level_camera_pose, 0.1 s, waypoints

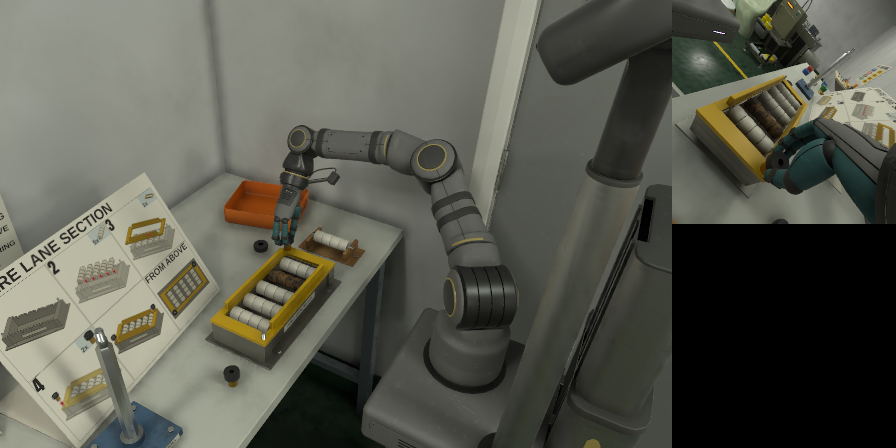R -88 732 972, -1 100 1, -44 0 -90, 20, tips 14 22 104, 21 54 105, 6 56 105. Base. Camera 1582, 2 58 82, 100 -3 0
R478683493499600501456500410020t500500500i500500500m500500500 B500500500

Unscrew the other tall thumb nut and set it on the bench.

R478683493500600500499500400005t501530487i497487496m499486494 B501500500
